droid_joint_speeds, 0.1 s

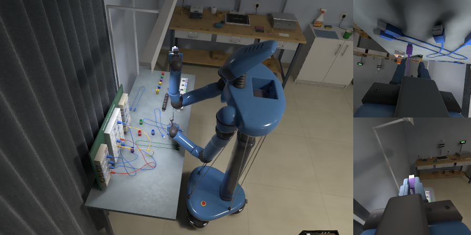R joints -16 62 121 -97 -95 -3, 464 -333 716, 17 -98 -9, -98 -17 1, 17. L joints -36 8 86 48 -54 122, 441 -214 71, 15 -85 -50, 98 18 0, 34. Torso joints 690. Base. Camera 276 1291 1686, 6 -70 -71, -99 -14 5

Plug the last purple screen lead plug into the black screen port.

[0.01, 0.00, 0.00, 0.01, 0.00, 0.00, 1.00, -0.26, 0.00, 0.22, -0.96, -0.33, 1.08, 0.67, 0.000, 0.000, 0.000, 0.00]
